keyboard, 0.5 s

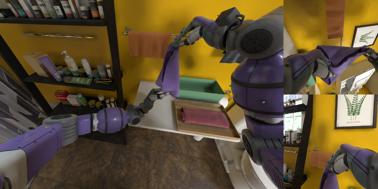R 127 113 380, -55 67 49, 16 -49 86, 0, tips 12 47 122, 23 44 123, 7 62 125, -10 43 56. L 131 321 346, 86 -49 -16, -16 6 -99, 0, tips 16 -39 126, 27 -48 125, 8 -49 126, -10 -43 55. Base. Head 9 45. Camera 534, 0 70 71, 100 0 0

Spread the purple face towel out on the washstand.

R> d4 f14 s6 k2 e4 l3 L> a49 r1 s1 i5 q1 j15
